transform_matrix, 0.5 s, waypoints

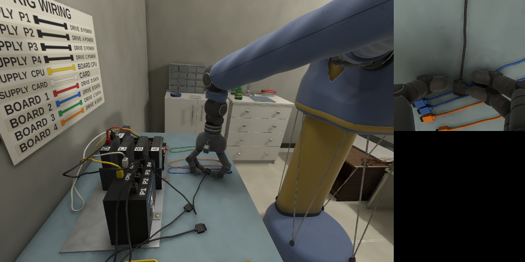R 239 -795 805, 5 -2 -100, -42 -91 0, 35, tips 0 -30 158, 15 28 160, -15 28 160. Base. Camera 787 -902 1231, -91 9 -41, 7 100 7
matrix: 0.908 -0.416 0.051 0.239 -0.416 -0.909 -0.023 -0.795 0.056 -0.001 -0.998 0.805; gripper: 0.035; thumb: 0.000 -0.030 0.158; index: 0.015 0.028 0.160; middle: -0.015 0.028 0.160
base: 0.000 0.000 0.000

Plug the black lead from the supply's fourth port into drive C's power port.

matrix: 0.907 -0.417 0.051 0.240 -0.416 -0.909 -0.023 -0.797 0.056 -0.001 -0.998 0.803; thumb: 0.000 -0.029 0.158; index: 0.015 0.028 0.161; middle: -0.015 0.029 0.160
